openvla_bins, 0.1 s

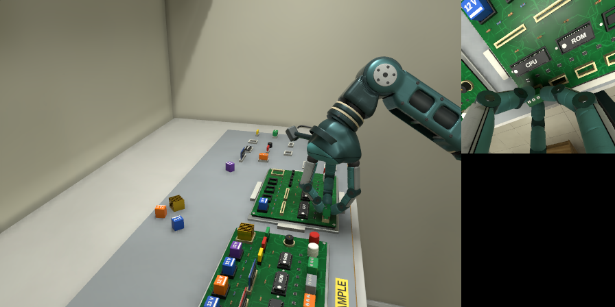R 181 96 649, -2 95 30, 97 -5 25, 10, tips 0 -14 151, 10 6 151, -12 7 152. Base. Camera 388, 0 -92 -38

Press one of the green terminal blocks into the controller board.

128 128 128 128 128 128 0 127 128 128 128 128 128 128 128 128 128 128 128
